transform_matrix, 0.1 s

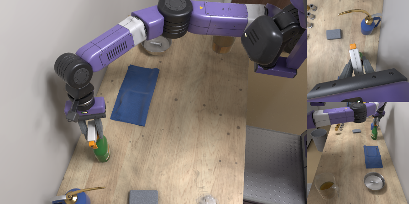R 880 385 179, -9 24 -97, 94 34 0, 33. Camera 608 677 950, 12 -50 -86, -98 -22 -1
matrix: -0.332 0.940 -0.085 0.880 0.907 0.342 0.245 0.385 0.259 0.004 -0.966 0.179; gripper: 0.033

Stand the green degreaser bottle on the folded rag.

matrix: -0.331 0.940 -0.088 0.880 0.908 0.342 0.242 0.383 0.258 0.000 -0.966 0.185; gripper: 0.027
